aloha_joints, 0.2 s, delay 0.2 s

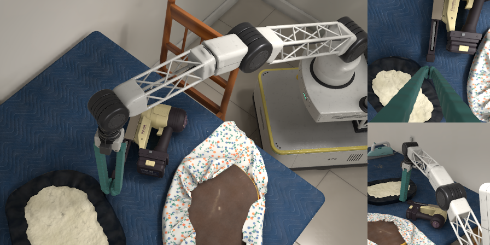R joints -30 55 32 4 85 137, 1057 621 846, 8 13 -99, -96 29 -4, 0. Torso joints 192. Camera 898 1303 2419, -6 -50 -86, -100 8 2
[-0.532, 0.965, 0.550, 0.074, 1.489, 2.395, 0.00, 0.192]

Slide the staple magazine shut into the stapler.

[-0.505, 0.873, 0.773, 0.085, 1.353, 2.356, 0.00, 0.192]
